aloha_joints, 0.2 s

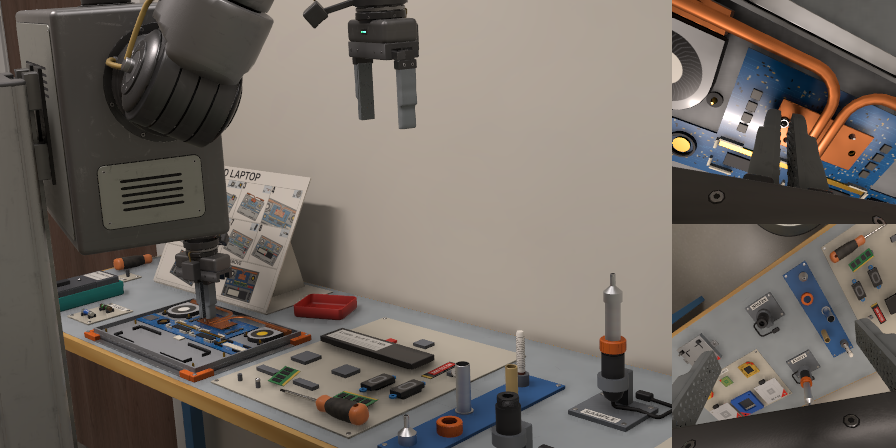R joints 153 13 -126 129 -38 37 -156, 369 -114 1291, 0 0 -100, 0 100 0, 110. L joints 65 78 -118 86 -37 -2 -50, 298 626 834, 0 -1 -100, 52 -85 0, 7. Torso joints 879. Base. Camera -189 -1300 1457, 36 90 -23, 92 -39 -6
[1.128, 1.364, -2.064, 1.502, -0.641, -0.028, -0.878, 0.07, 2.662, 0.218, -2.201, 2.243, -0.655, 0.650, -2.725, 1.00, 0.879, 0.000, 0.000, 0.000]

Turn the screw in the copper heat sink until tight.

[1.139, 1.361, -2.078, 1.504, -0.639, -0.028, -1.109, 0.00, 2.662, 0.218, -2.201, 2.243, -0.655, 0.650, -2.725, 1.00, 0.879, 0.000, 0.000, 0.000]
